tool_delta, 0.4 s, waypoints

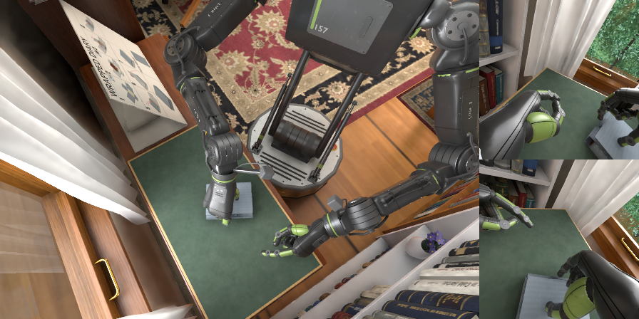R -34 747 174, 15 99 9, -33 13 -93, 30, tips 15 16 125, 15 78 125, 6 43 74, -10 41 66, -22 39 60. L 82 746 111, -74 57 35, 39 -6 92, 0, tips 33 -78 94, 29 -110 122, 6 -40 64, -10 -38 59, -22 -38 55. Base. Camera 798, -2 92 40, 100 2 0

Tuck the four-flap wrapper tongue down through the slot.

R501506503491504498501t501500499i500500500m500500500r500500500l500500500 L500500500t500499500i500501500m500500500r500500500l500500500
